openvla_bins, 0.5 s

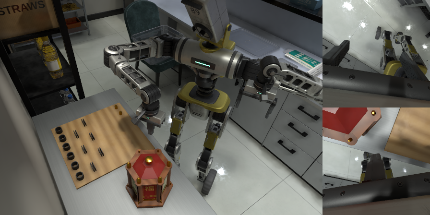R -45 103 1005, -2 73 68, -90 -32 31, 0. L 373 8 959, -3 72 69, -88 -35 33, 110. Base. Camera 1010, 3 -72 -69

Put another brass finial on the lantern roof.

78 89 204 128 128 128 81 128 128 128 128 128 128 255 128 128 128
